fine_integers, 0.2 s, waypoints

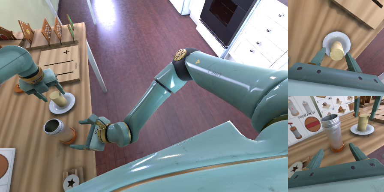R 343 150 62, 43 82 -38, 89 -46 1, 82. L 550 222 81, -1 0 -100, 16 -99 0, 64. Base. Camera 103 -26 589, 49 -20 -85, -37 -93 0
34303,15036,6158,-18939,-11581,-12780,8235,55016,22155,8072,-31296,-2501,77,6395,0,0,0

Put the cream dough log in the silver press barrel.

34354,15100,6060,-18938,-11581,-12780,8235,54964,22122,8202,-31307,-2485,-7,3995,10,6,-11
